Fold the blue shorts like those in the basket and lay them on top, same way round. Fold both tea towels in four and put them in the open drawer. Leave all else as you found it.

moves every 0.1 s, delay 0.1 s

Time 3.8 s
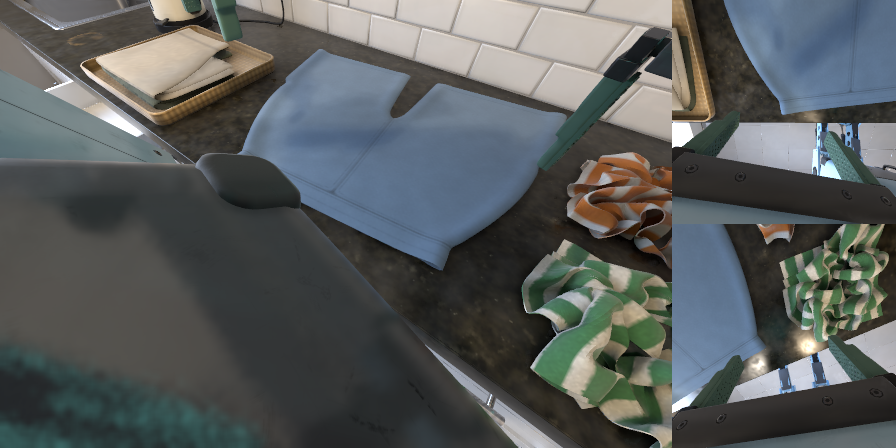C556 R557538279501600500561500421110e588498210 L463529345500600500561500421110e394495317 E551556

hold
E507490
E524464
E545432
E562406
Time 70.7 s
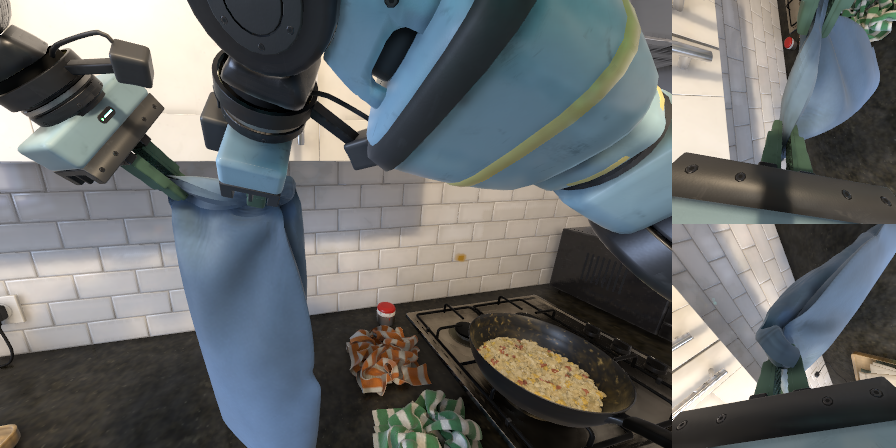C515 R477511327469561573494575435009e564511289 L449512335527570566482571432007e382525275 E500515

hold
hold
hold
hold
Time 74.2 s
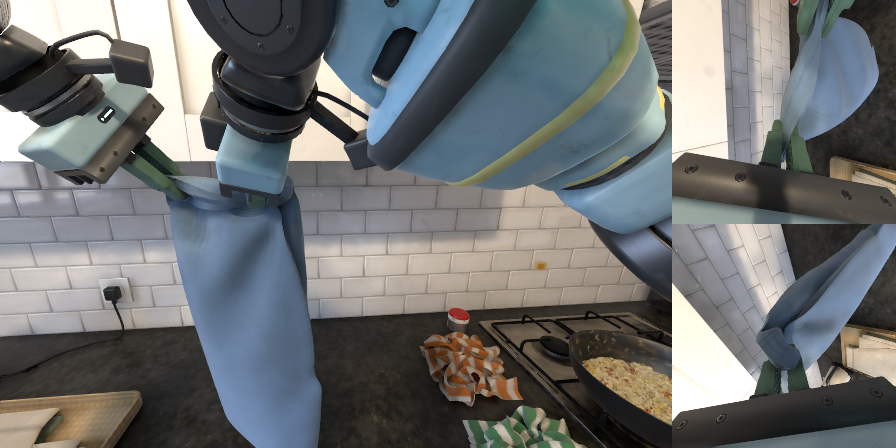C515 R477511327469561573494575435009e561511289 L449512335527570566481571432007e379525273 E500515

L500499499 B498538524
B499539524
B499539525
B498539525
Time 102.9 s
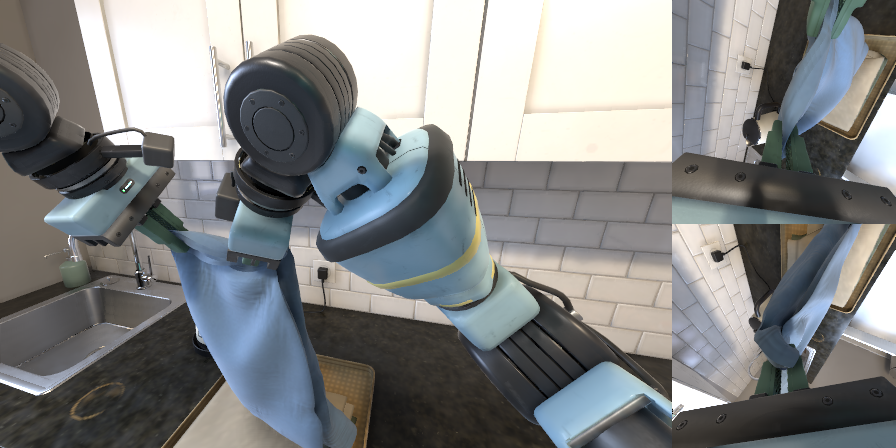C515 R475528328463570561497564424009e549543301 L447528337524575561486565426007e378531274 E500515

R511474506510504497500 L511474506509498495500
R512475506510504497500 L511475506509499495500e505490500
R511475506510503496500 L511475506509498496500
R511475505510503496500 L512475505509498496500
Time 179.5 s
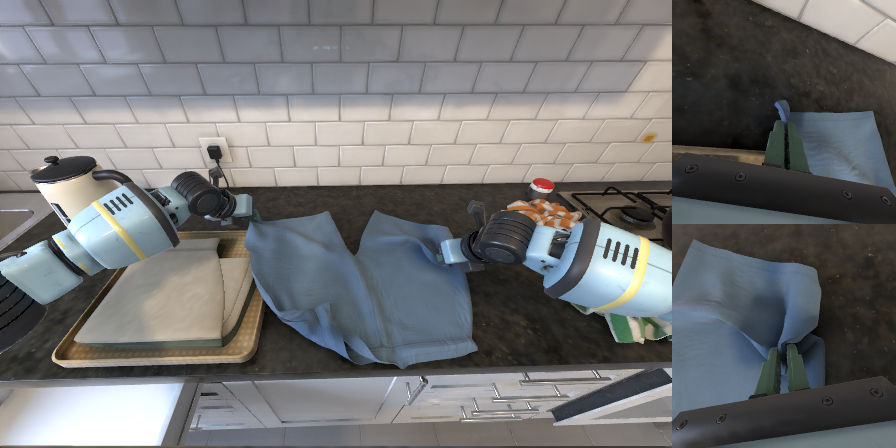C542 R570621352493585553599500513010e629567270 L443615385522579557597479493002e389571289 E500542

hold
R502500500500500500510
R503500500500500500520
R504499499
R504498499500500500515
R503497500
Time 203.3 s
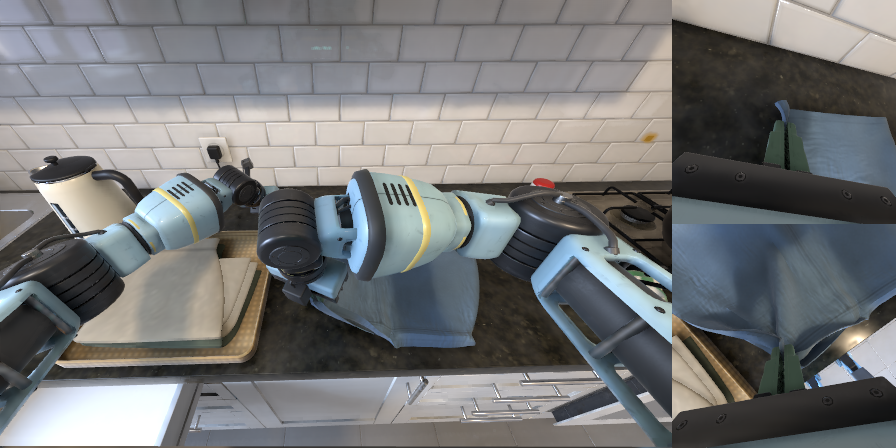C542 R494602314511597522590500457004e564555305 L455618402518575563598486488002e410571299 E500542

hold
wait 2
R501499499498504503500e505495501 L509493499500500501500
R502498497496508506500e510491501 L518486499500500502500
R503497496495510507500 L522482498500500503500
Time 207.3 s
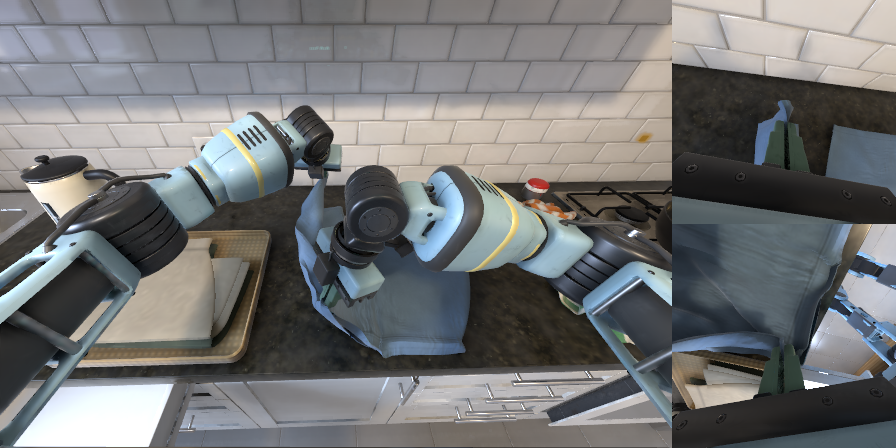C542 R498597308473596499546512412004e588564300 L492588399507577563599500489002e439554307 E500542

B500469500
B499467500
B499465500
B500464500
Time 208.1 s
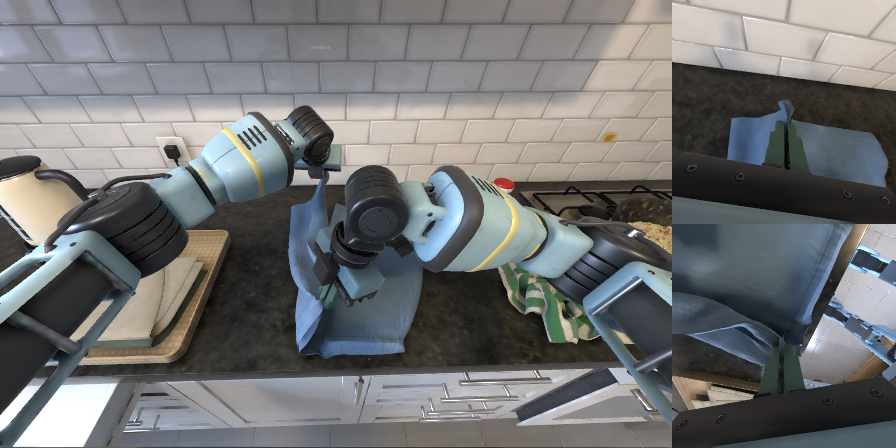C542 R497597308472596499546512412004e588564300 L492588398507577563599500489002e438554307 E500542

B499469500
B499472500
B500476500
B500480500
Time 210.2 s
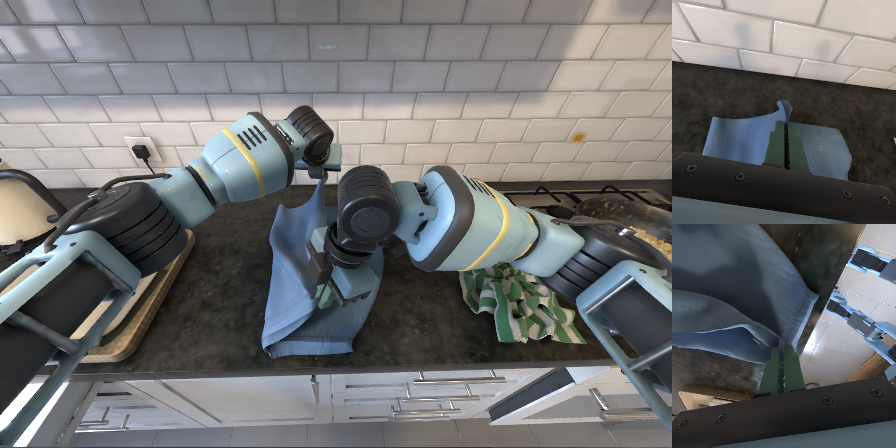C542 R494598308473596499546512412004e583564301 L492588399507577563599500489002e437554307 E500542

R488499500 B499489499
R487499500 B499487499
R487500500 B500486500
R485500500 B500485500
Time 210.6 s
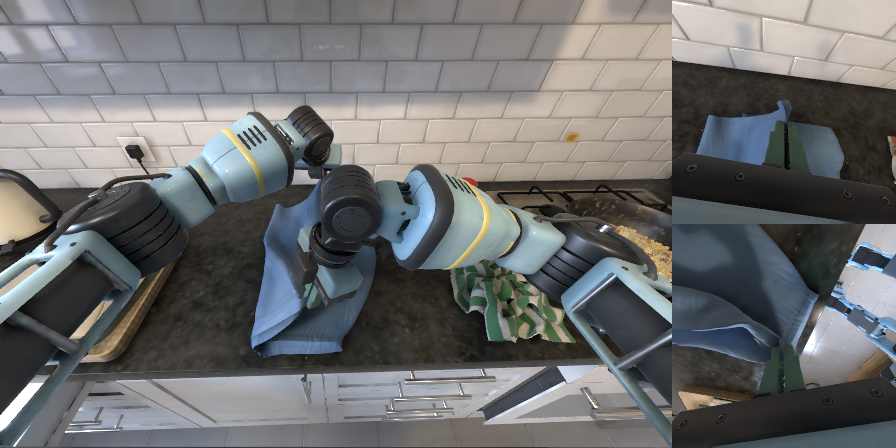C542 R489597308473596499546512412004e578564303 L492588399507577564599500489002e437554307 E500542

R484500501 B500485500
R484499500 B499484499
R484499500 B499484499
R484500500 B500484500
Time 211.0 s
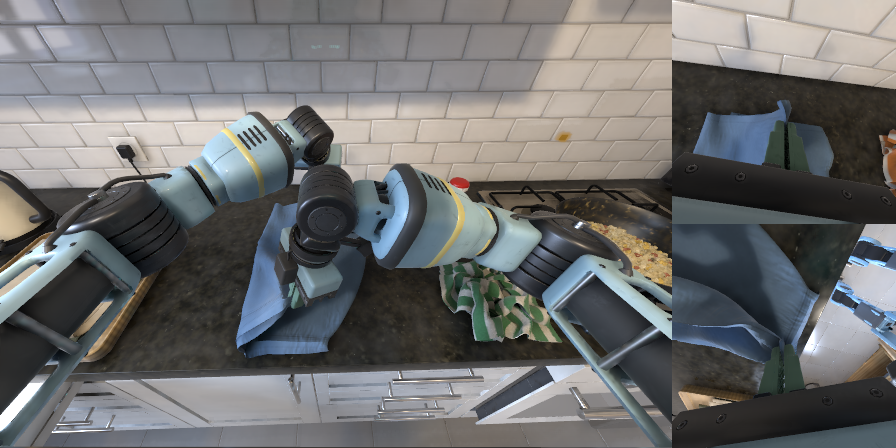C542 R482597309473596499546512412004e571564304 L492588399507577563599500489002e437554307 E500542

R483500500 B500484500
R484500501 B500485500
R485500500 B500486500
R486500500 B499486500
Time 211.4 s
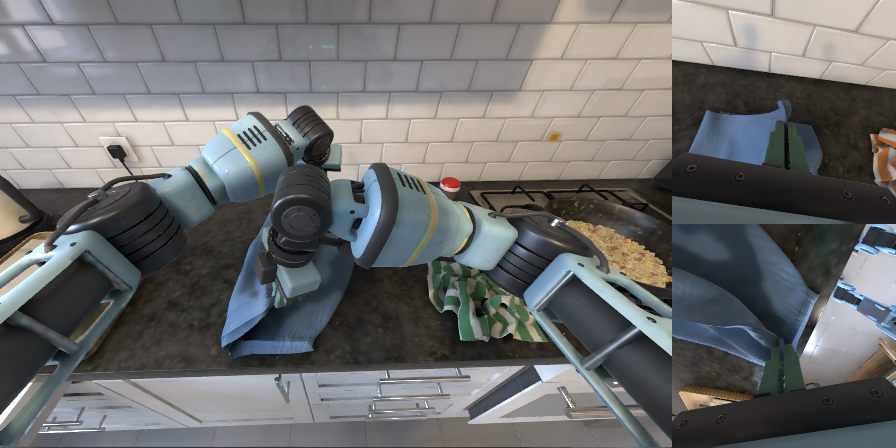C542 R475597309473596499546512412004e564563304 L492588399507577563599500489002e437554307 E500542

R487500500 B499487499
R489500500 B500488499
R490500500 B500490500
R491500501 B500492500
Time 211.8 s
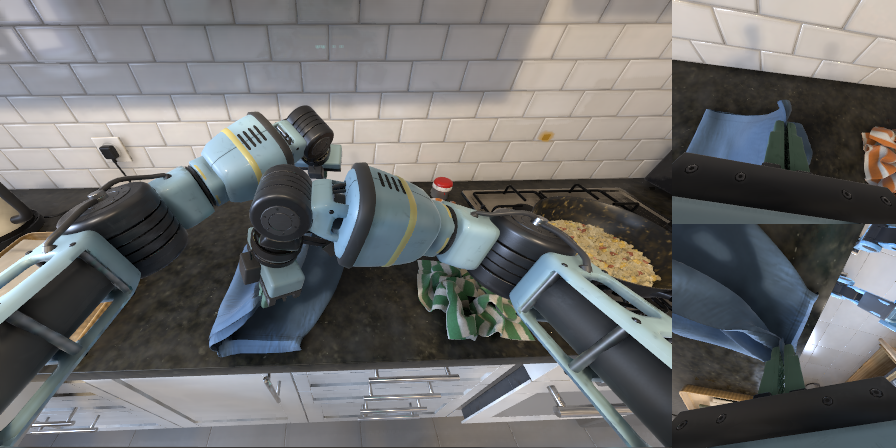C542 R470597309473596499546512412004e559563304 L492588399507577563599500489002e437554307 E500542

R492500500 B500494500
R494500499 B500495500
R497500500
B500499500
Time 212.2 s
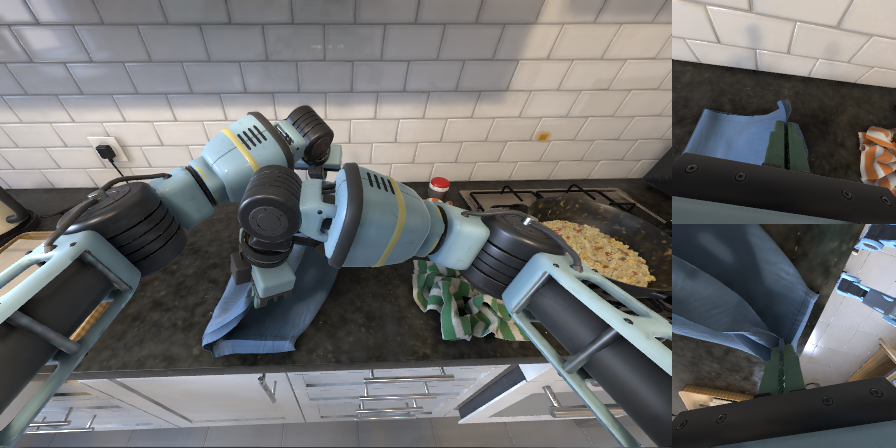C542 R467598309473596499546512412004e557563304 L492588399507577563599500489002e437554307 E500542

hold
hold
hold
hold
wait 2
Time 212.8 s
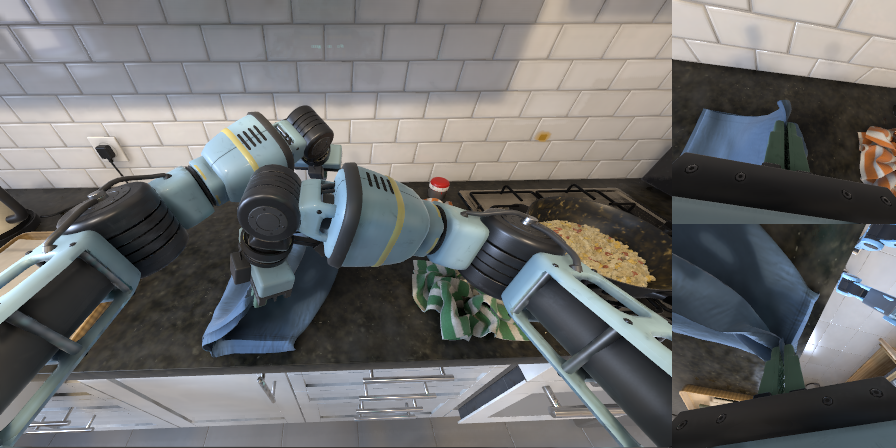C542 R467597309473596499546512412004e557563304 L492588399507577563599500489002e437554307 E500542

hold
R503505498498500503500 L506506501501502500500
R506509495496501505500 L512512503502503500500
R508511494496501506500 L515516504502504500500
R507510495496501506500 L514515504503504499500
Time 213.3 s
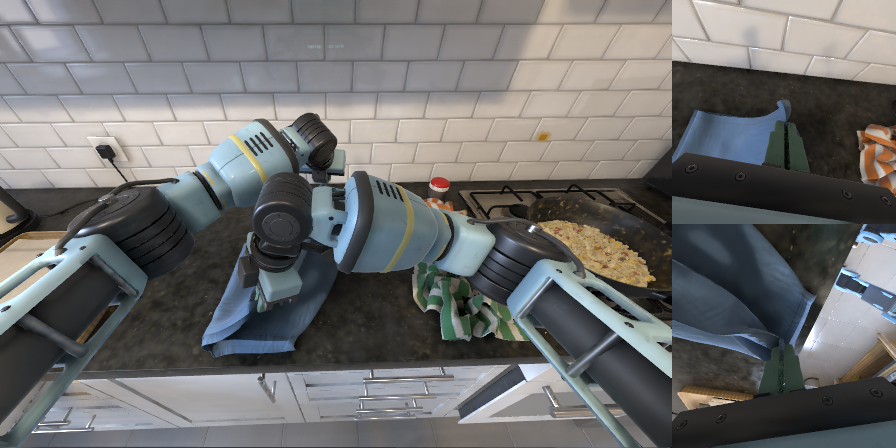C542 R469601308467594495545511411004e562567303 L496592400509576565599500485002e440556307 E500542

R507511495495501506500 L513515503503504499500
R507511494495501506500 L513514503503504500500
R507510494496501506500 L514514504503504500500
R507510494496500506500 L515515504503504499500
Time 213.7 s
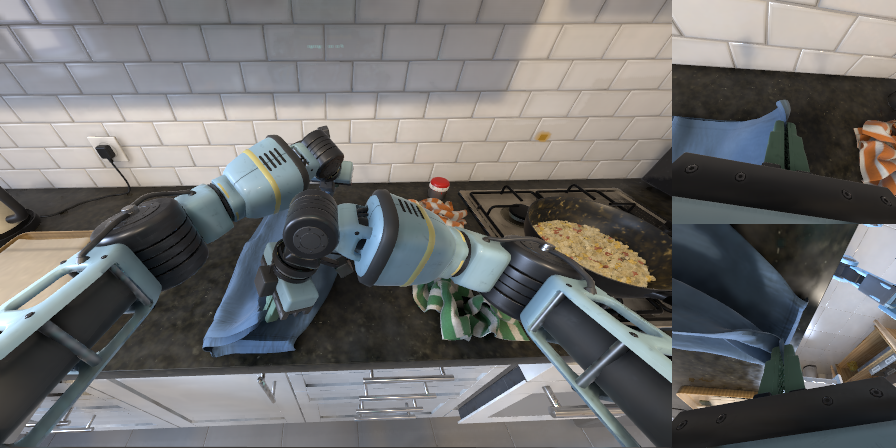C542 R472605305458590490542510410004e569575301 L502598401514573567598500480002e444560306 E500542

R507510495496500506500 L514515503502504499500
R507510495496501505500 L513514503502504500500
R504506497497501503500 L508507502
L503502501501501500500
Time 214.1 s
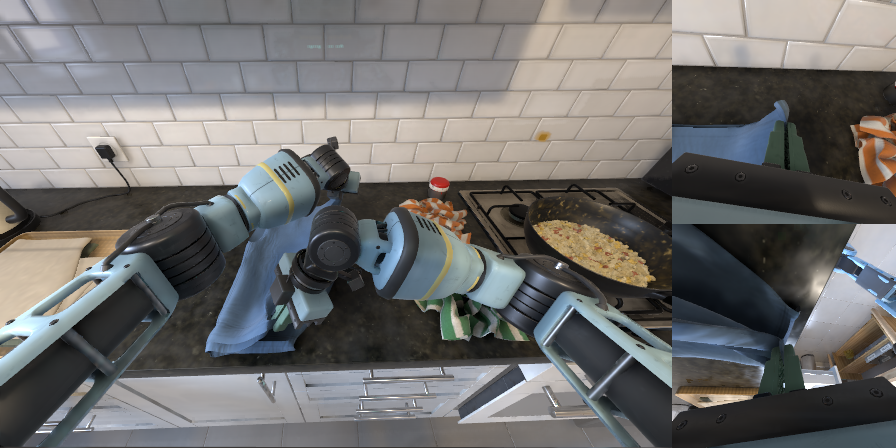C542 R475609304452586486541508409004e575580298 L507604402517571568597500475002e449563305 E500542

R499500499
hold
L499500500
L500500500
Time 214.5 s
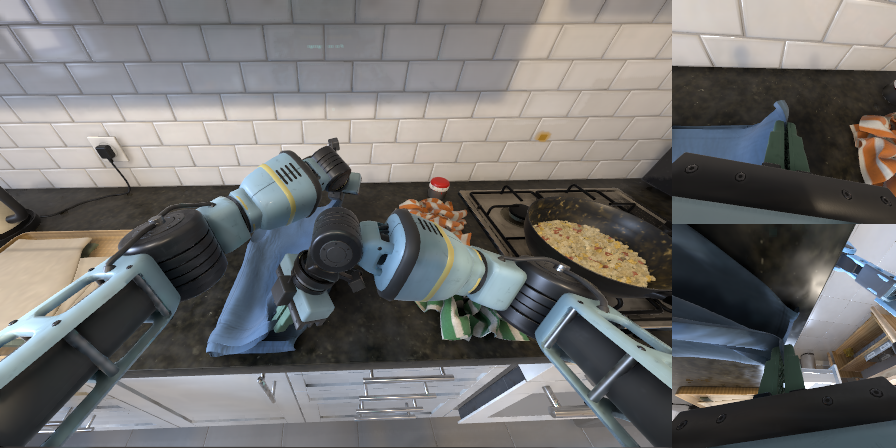C542 R475609303452586486541508409004e575580298 L507604402518571568597500475002e448563305 E500542

hold
hold
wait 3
R502505499499500501500 L503507500501500501500
R504510499499499502500 L506514499501499502500
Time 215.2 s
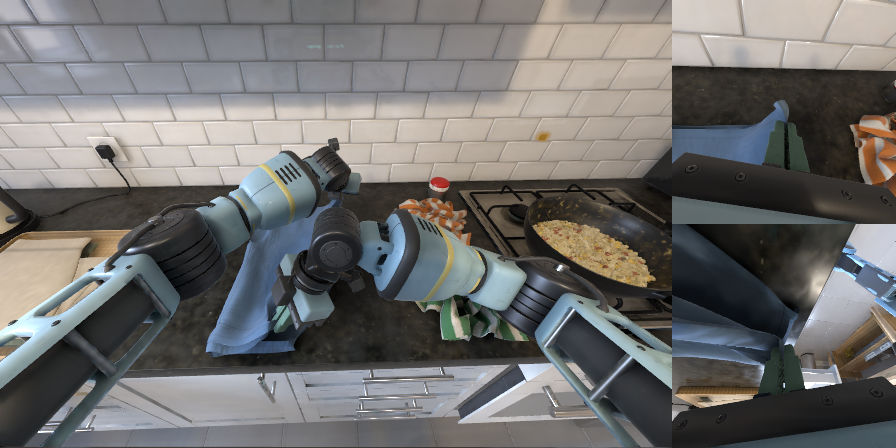C542 R475610303451586485541508409004e576581298 L507605402518570569597501475002e449563305 E500542

R505513499499499502500 L507518499501499502500
R505512499499500502500 L508515499502499502500
R504512499499500502500 L506516499
R504512499499500502500 L507517499501499502500
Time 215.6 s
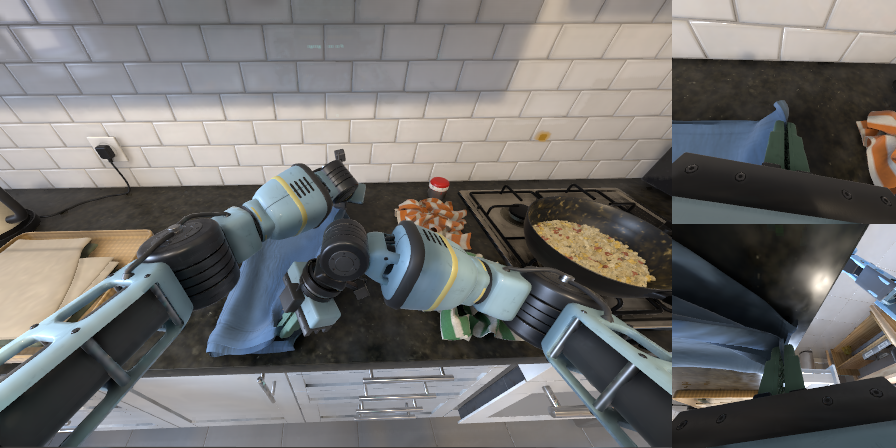C542 R477615303449585484542508409004e579585295 L510612401515570570597504476002e454566303 E500542

R505512499498500502500 L506517500501499502500
R505511499498500502500 L507515499502500502500
R502507500 L504509499
R500503500 L501503500
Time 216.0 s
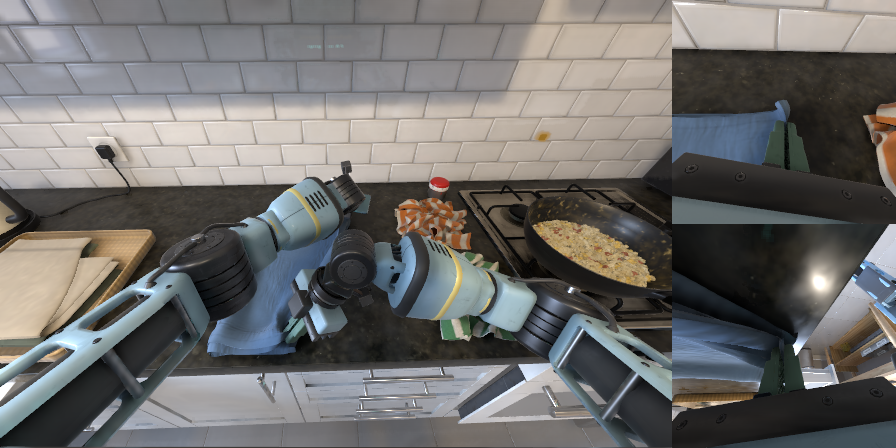C542 R479620303447583482542507409004e581588293 L513618401512569571597507477002e460569301 E500542

hold
hold
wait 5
R500500500500500500510 L500501501500500500510
R500500500500500501515 L500501501500500500519
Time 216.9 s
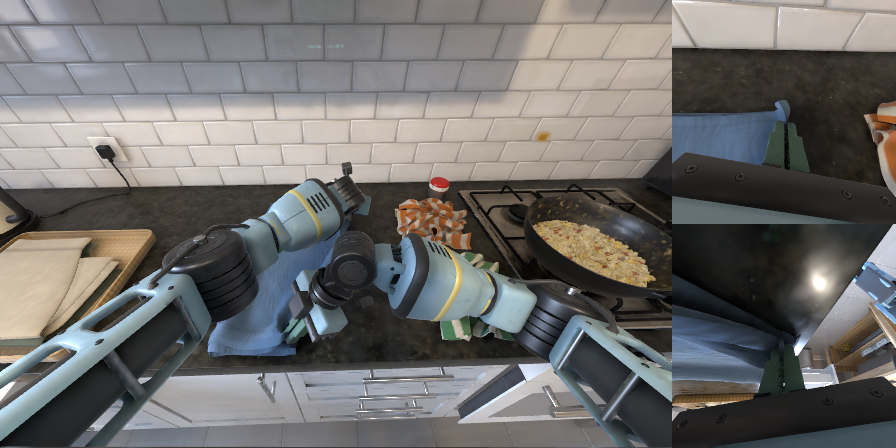C542 R479620303447583482541507409004e581588293 L513618401512569571597507477002e460569301 E500542

L501501500
R500500501
L501500500e504494500
Le503491502
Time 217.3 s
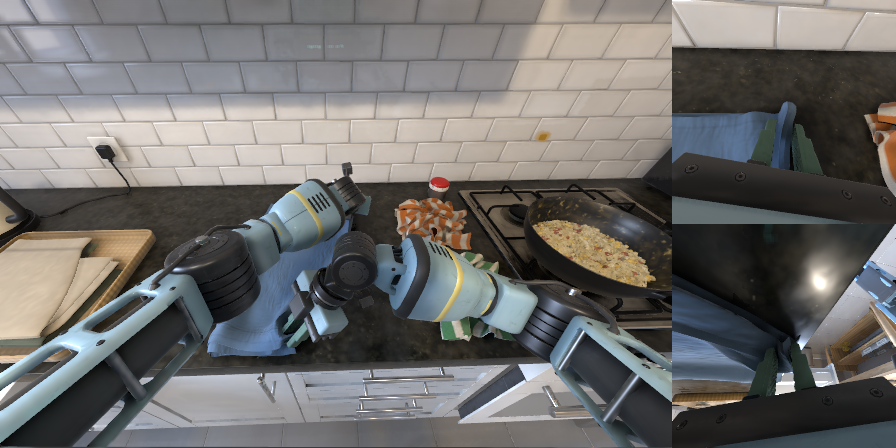C542 R479620303446582483541508409019e581588293 L513619401512569571597507477021e461568301 E500542

L500499500
L499502499499500501500e501493502
L499500500e502490502
R500499500 Le502491502
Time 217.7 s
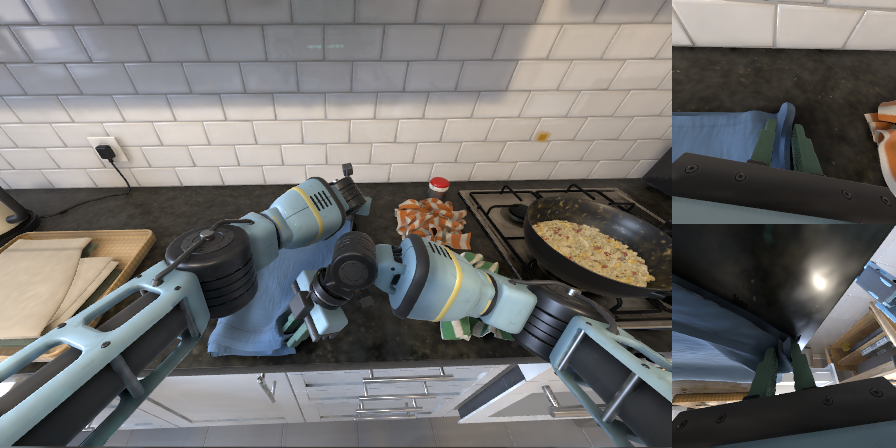C542 R479620303446583482541508409019e581588293 L513619401512569571597508477021e462564302 E500542

hold
L500500500e502493501
R500500500501500500509 L500501500500500500511e503492501
L500500500
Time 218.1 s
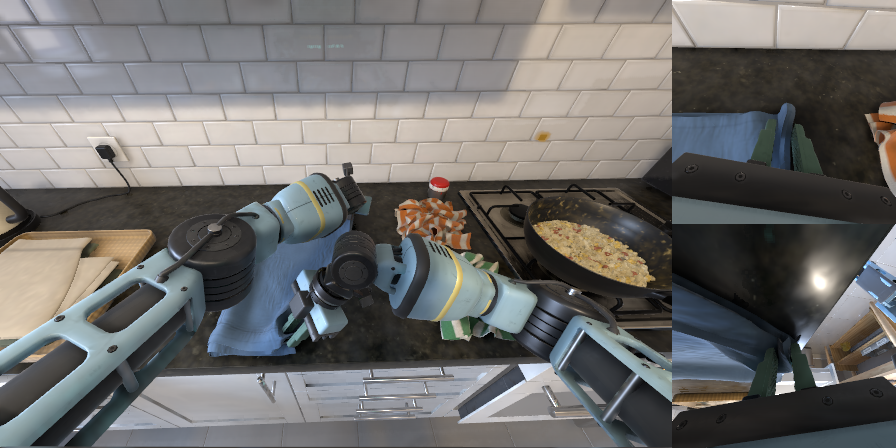C542 R479620303446583483541508409020e581588293 L513619401512569571597508477022e463561302 E500542

L502501499
R501498501 L504501500
R502496501 L507502499
R504494501 L511502498
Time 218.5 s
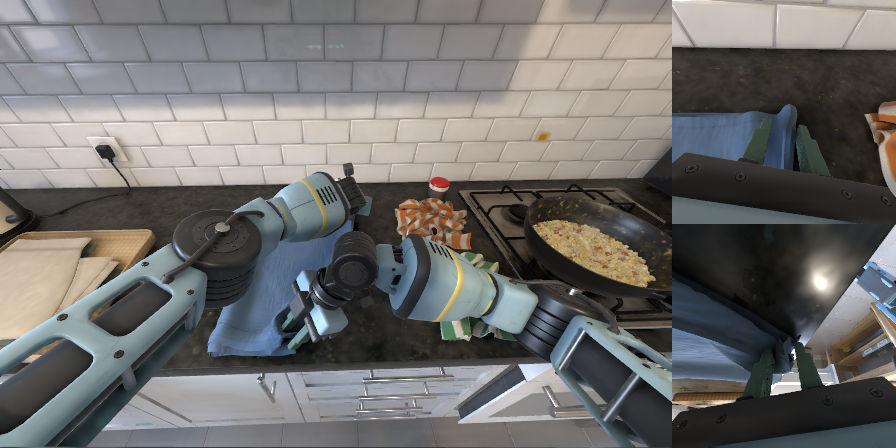C542 R479619303446583483541509409028e582588293 L514619401512569571597507477032e465562301 E500542

R500500500 L500500500
hold
hold
hold
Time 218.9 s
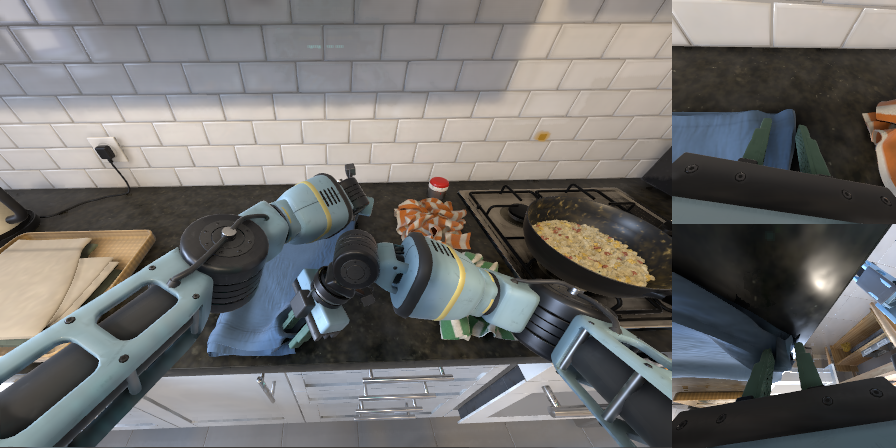C542 R479619303446583483541508409028e582588293 L515619401512569571597507477032e465562301 E500542

hold
L500498500
R500499500 L497487498499500499500
R501499500 L494476496498500498500
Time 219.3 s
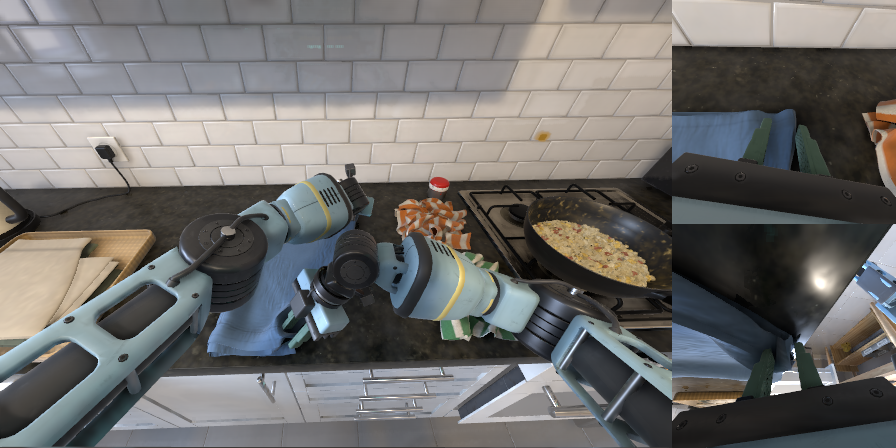C542 R479619303446583483541509409028e582588293 L514618401512569571597507477032e462560302 E500542

R502498500 L491470494498500498500
R503496499 L489471491498500498500
R504493499499500500500 L482471489497499499500e466470507
R506490500 L475470486495498499500
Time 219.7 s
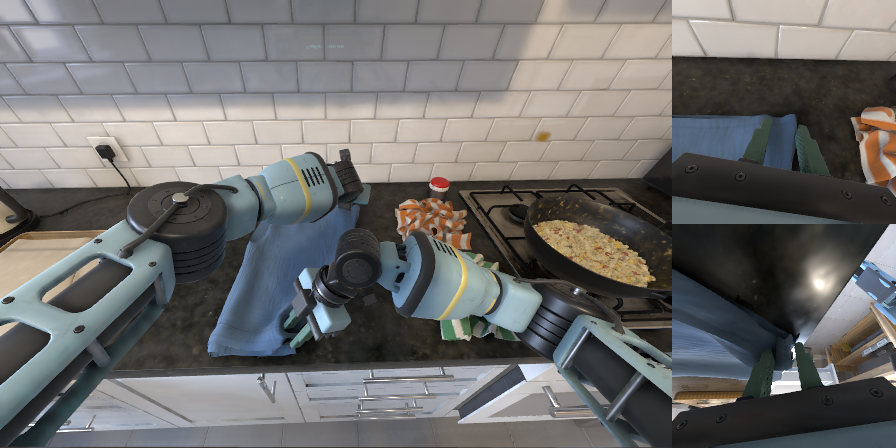C542 R480618303446583483541508409028e583587293 L510606398514571569597504477032e448548306 E500542

R508487501 L468470481494498499500
R511484500 L462472478493498500500
R512482499 L458475477493498500500e452474494
R514481501 L457478476494498499500e453476491
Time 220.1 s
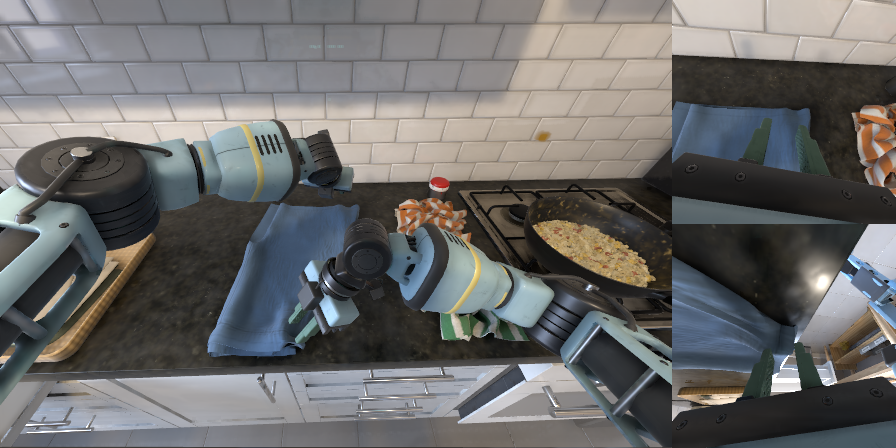C542 R484611303446583483541508409028e587584293 L496593390512576564598501480032e428536306 E500542

R517481501501500498500 L457484477494498500500e456482489
R518482502503500496500 L458487478494498501500e459486487
R521483503503501496500 L458490478494498501500e462489486
R523482504503501496500 L457489478495498501500e462490483
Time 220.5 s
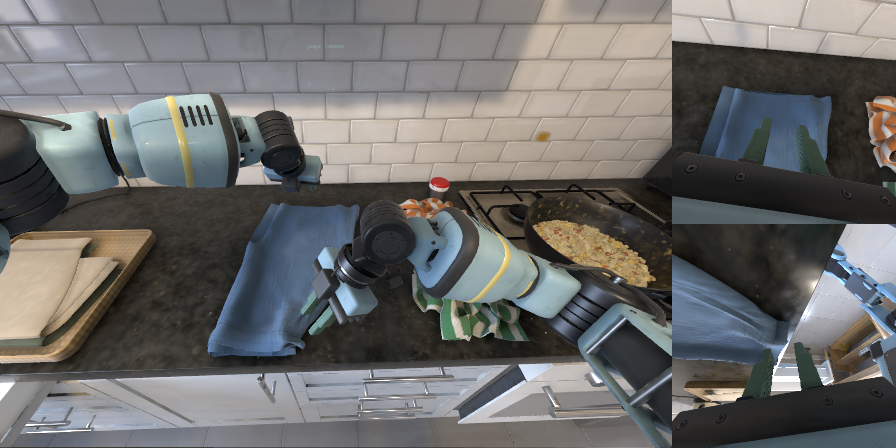C542 R492603303449585485541509409028e592578294 L477585380510581558599500483032e410529300 E500542

R526481504503500496500 L456490478495498501500e462492481
R529481505502500496500 L455491478494498501500e463494479
R531481506502500496500 L453494478494498501500e464497478
R533479507503500496500 L453491478495498501500e465495475
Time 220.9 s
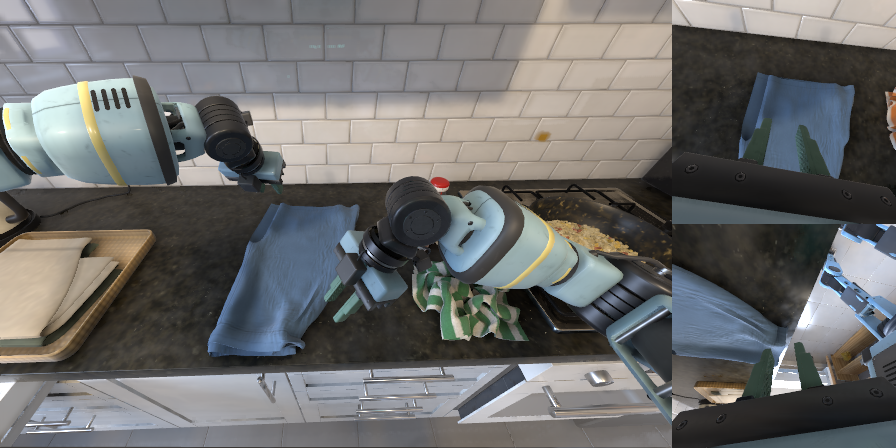C542 R504595305454588489541510409028e600571293 L458581370508585552599500486032e393526292 E500542

R536481507503500496500 L452496476494498501500
R538478507503500496500 L452494477495498500500
R540478507503500496500 L451497477495498500500
R539479508503501496500 L453499478495498501500
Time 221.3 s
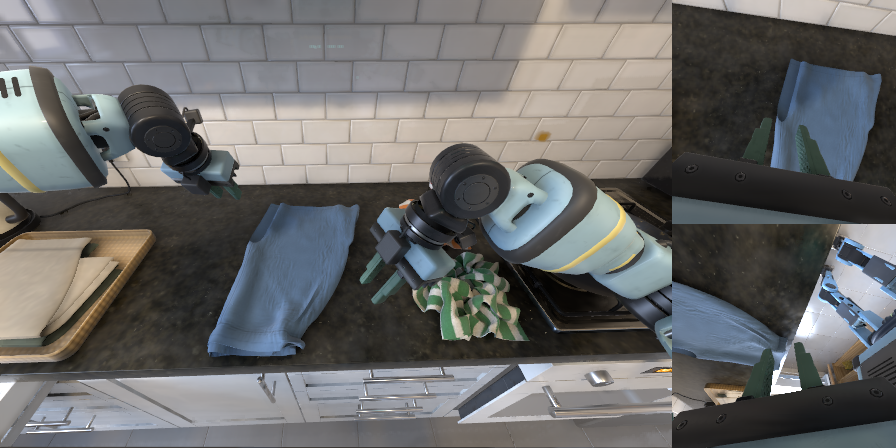C542 R520586308459591493541512410028e611564288 L437579360506589545599499488032e378527279 E500542

R525488505 L471500486e485502483
R509496502 L490500496498499501500e496497494
hold
hold
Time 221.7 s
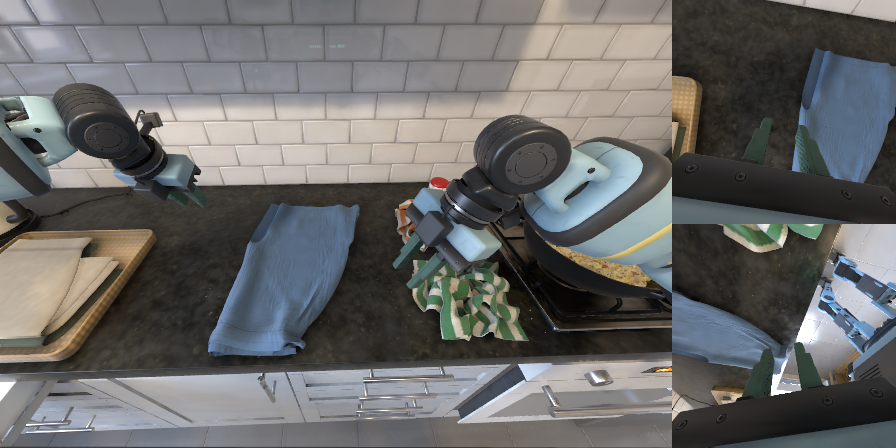C542 R529581309462592496541513410028e615562286 L426579356504591542599500490032e374528275 E500542

L500500500500500500500
hold
R499500500
R499500500
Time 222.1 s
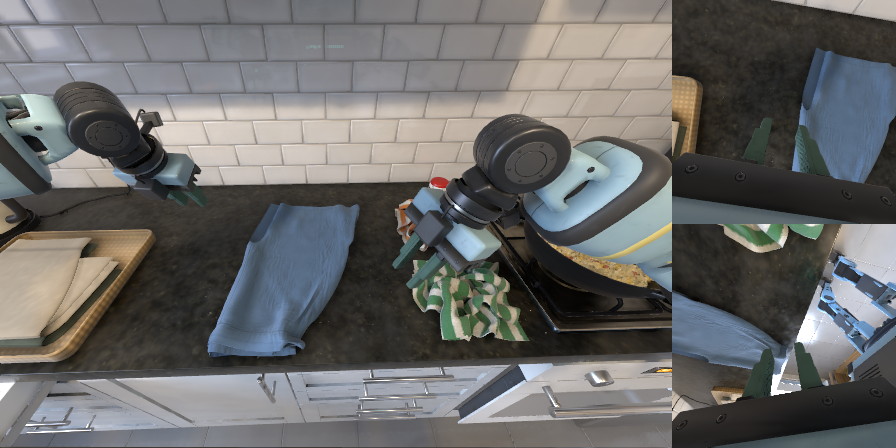C542 R529581309462592496541513410028e615562286 L426579356504591542600500490032e374527275 E500542

hold
hold
hold
B500501500
B500506500
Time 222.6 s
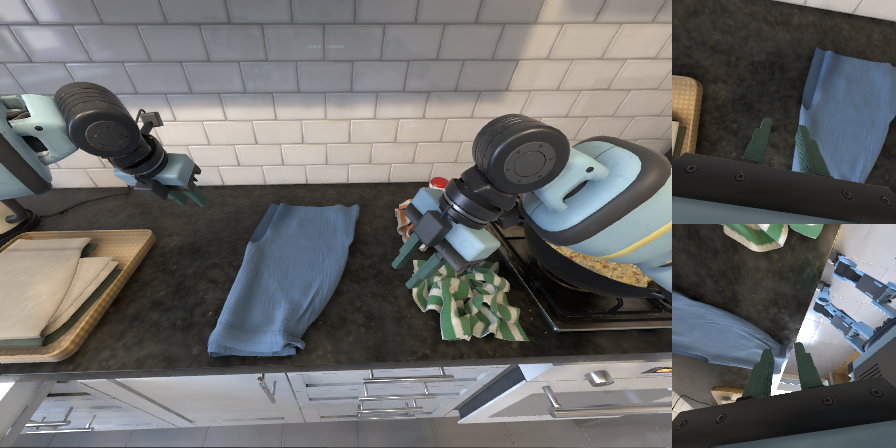C542 R528581309462592496541513410028e614562286 L426579356504591542600500490032e374528275 E500542

L500500500 B500512500
B500518501
B500524501
B500528501
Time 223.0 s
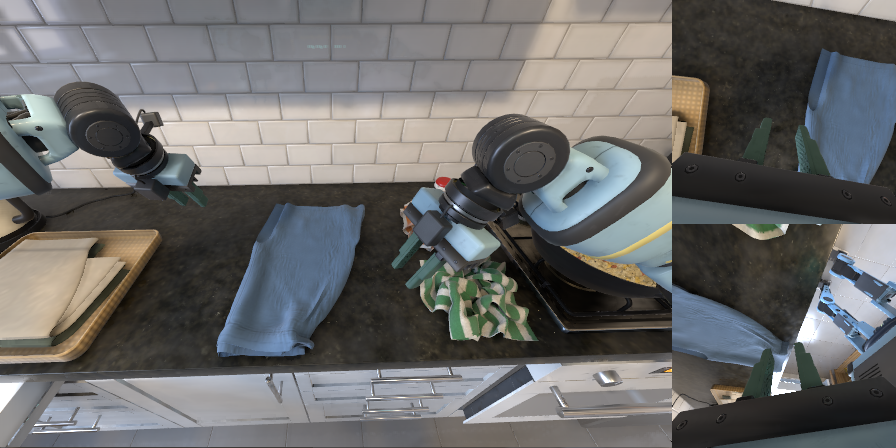C542 R528581309461592496541513410028e614562286 L426579355504591542600500490032e373527275 E500542

B501531501
B501534501
B500535501
B500535501
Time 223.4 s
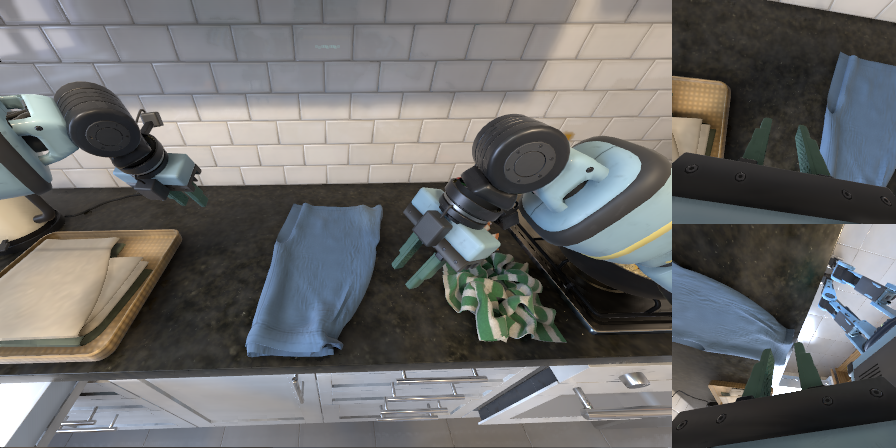C542 R528581309462592495541513410028e615562286 L427579355504591542600500490032e374527274 E500542

B500533501
B500531501
B500527501
B501523501
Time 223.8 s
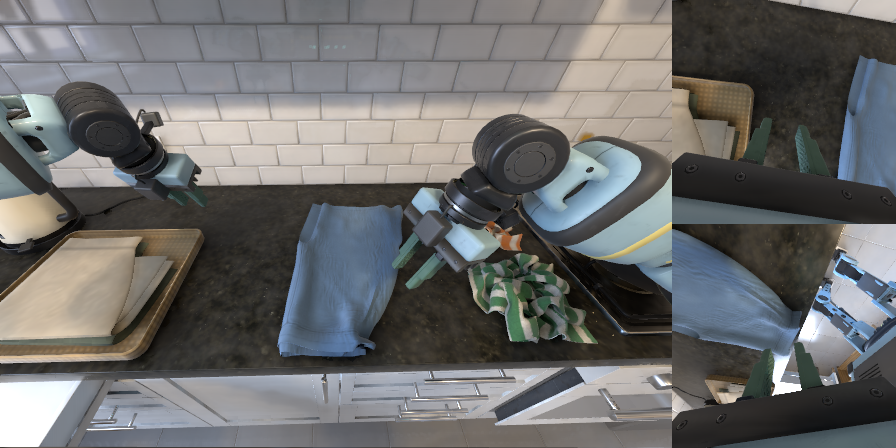C542 R528581309462592496541513410028e615562286 L427579356504591542600500490032e374527275 E500542

B501518501
B500512500
B500506500
hold
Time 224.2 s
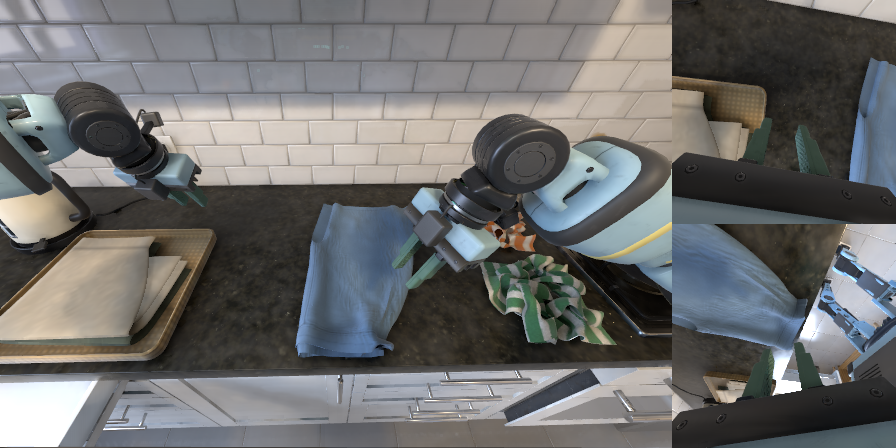C542 R528581309462592496541513410028e615562286 L427579356504591542600500490032e374527275 E500542

hold
hold
hold
hold
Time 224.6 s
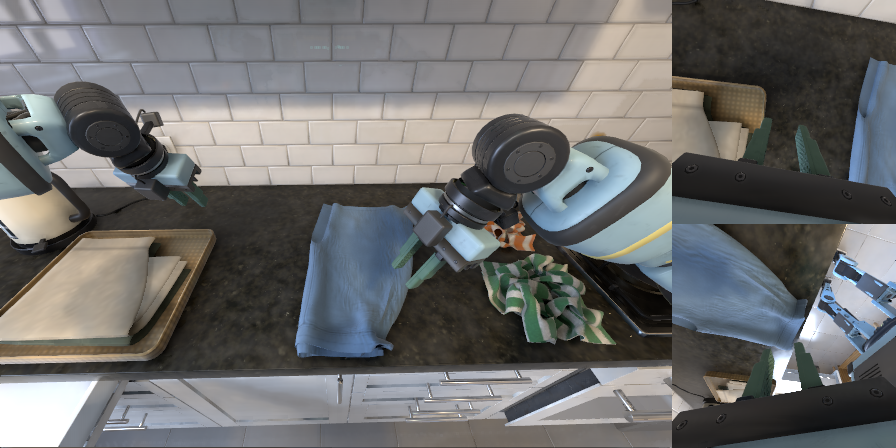C542 R528581309462592496541513410028e615562286 L427579355504591542600500490032e374527275 E500542

R500501500502494498500 L506502496499504500500
R501502500504489496503 L512505492498507501503
R501503500504487496500 L514506491497508501500
R501503500504486496503 L514506491497508501503
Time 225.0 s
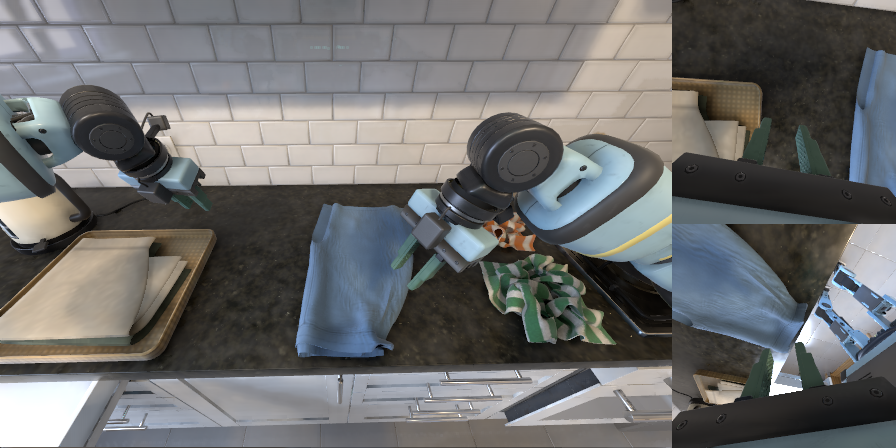C542 R528582309466594495553514416031e613561287 L430580353506592539598501482035e374528275 E500542

R502503499504486496500 L514506491498509501500
R501503499504487496500 L514505490498509501500
R501503500504487495500 L513505490497508501500
R501503500505487495503 L513506490497508501503
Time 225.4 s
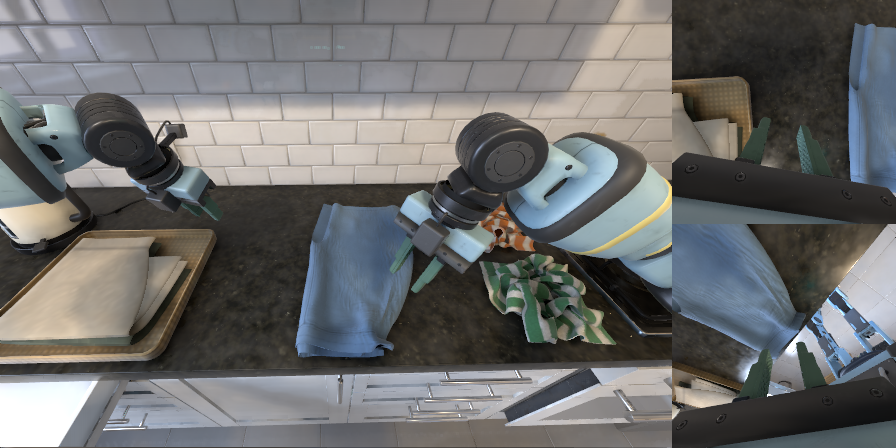C542 R529583309474596494570515430033e610561289 L437583349510593534595502469036e375528277 E500542

R501504500505487496500 L513507490498509501500
R501505499504486496500 L514507490498509501500
R501505499504486496500e497491503 L514506490497508501500
R501504500504487496504e499486503 L513506490497508501500
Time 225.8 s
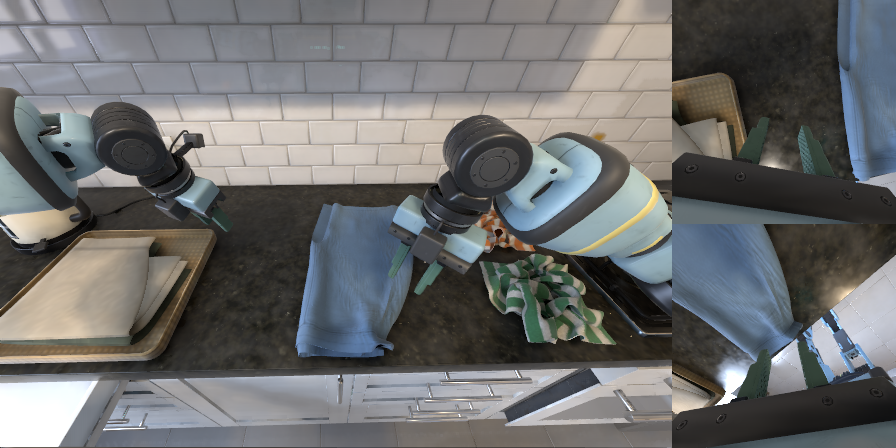C542 R529585309481598496584514447036e609559291 L442586344512595529590502457039e377529279 E500542

R501504500504487496500e498489503 L512506490498508501500e505497504
R501505500504487496500 L513507489498508501503
R501504500504487496500 L513505489497509501500
R501505500504487495503 L513507489497509501500
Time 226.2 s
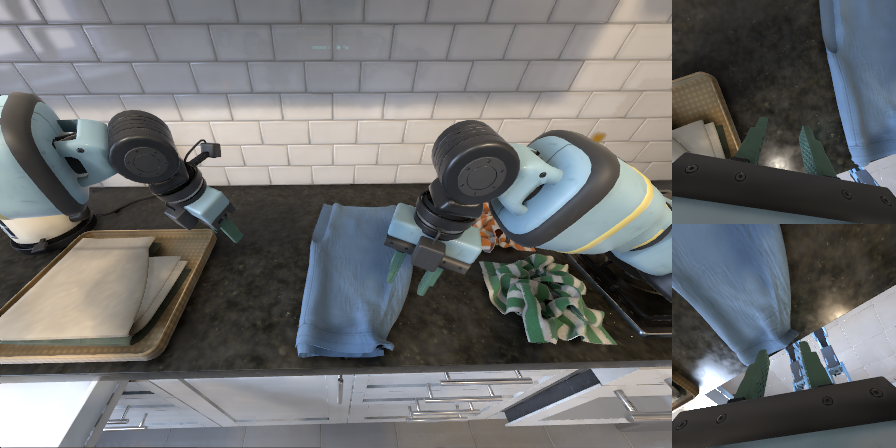C542 R530587309488599499593511465040e607556292 L448588339514596524584502446042e379528281 E500542

R500505500505486495500e496492503 L513507490498508501500
R500505499505486496500e500487501 L512507489498508501503
R500505499504487496500e499490501 L512506488497509501500
R501506500504487496504 L513507488497509501500
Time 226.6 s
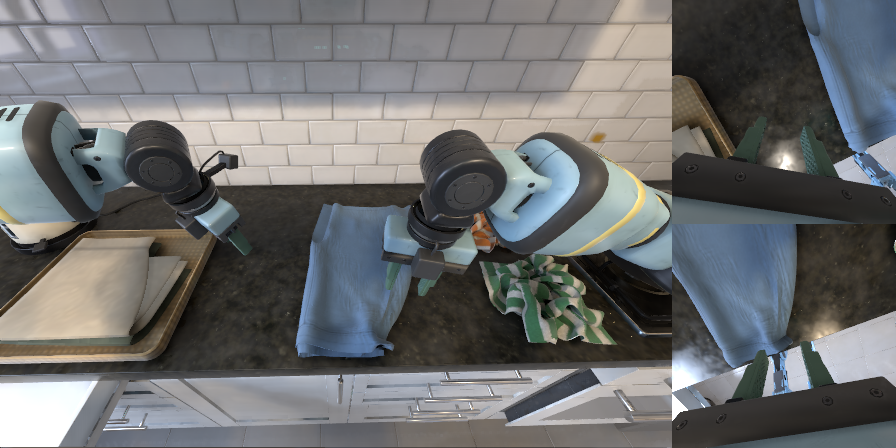C542 R530589309495600504599505486043e606552293 L453591335515597519576501435045e381529283 E500542

R500505500504487496500 L513507489497508501500
R500506500504486496500 L512507489498508501500
R499505500503485498500 L512507489499509501500
R499506499502483500500 L512507489500509501500
